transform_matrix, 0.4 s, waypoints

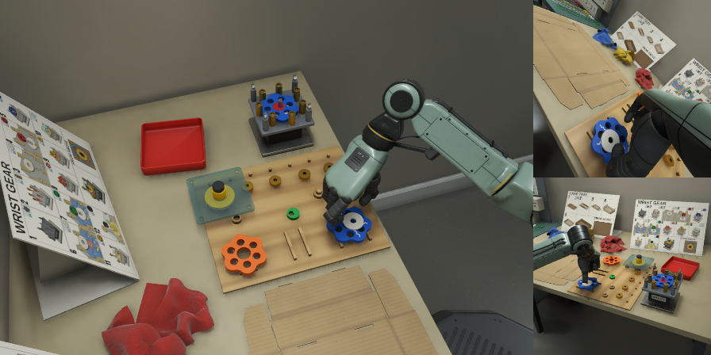R 470 81 879, 1 0 -100, 34 94 0, 30, tips 22 22 129, 22 90 130, 8 53 89, -14 48 80. Base. Camera 263 716 1786, 34 -53 -77, -85 -52 -2
matrix: -0.942 0.337 0.006 0.470 0.337 0.942 -0.001 0.081 -0.006 0.001 -1.000 0.879; gripper: 0.030; thumb: 0.022 0.022 0.129; index: 0.022 0.090 0.130; middle: 0.008 0.053 0.089; ring: -0.014 0.048 0.080
base: 0.000 0.000 0.000

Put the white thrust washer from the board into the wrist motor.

matrix: -0.945 0.327 -0.003 0.466 0.327 0.945 -0.003 0.077 0.002 -0.004 -1.000 0.872; thumb: 0.021 0.022 0.129; ring: -0.014 0.048 0.079
